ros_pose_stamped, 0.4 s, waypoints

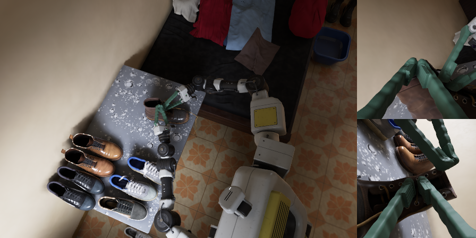R 717 -421 127, 52 85 -6, 30 -12 95, 5. L 734 -385 188, 53 -85 8, -57 -42 -70, 0. Camera 352 135 1540, 17 -34 -93, -93 -38 -4
right_pose: {position: {x: 0.7171, y: -0.4206, z: 0.1267}, orientation: {x: 0.307, y: 0.661, z: 0.681, w: 0.075}}
right_gripper: {position: 0.0055}
left_pose: {position: {x: 0.7336, y: -0.3852, z: 0.1881}, orientation: {x: 0.421, y: -0.530, z: 0.731, w: 0.085}}
left_gripper: {position: 0.0000}

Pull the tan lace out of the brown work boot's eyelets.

right_pose: {position: {x: 0.7193, y: -0.4210, z: 0.1247}, orientation: {x: 0.308, y: 0.661, z: 0.680, w: 0.075}}
right_gripper: {position: 0.0004}
left_pose: {position: {x: 0.7352, y: -0.3852, z: 0.1769}, orientation: {x: 0.426, y: -0.536, z: 0.724, w: 0.083}}
left_gripper: {position: 0.0004}
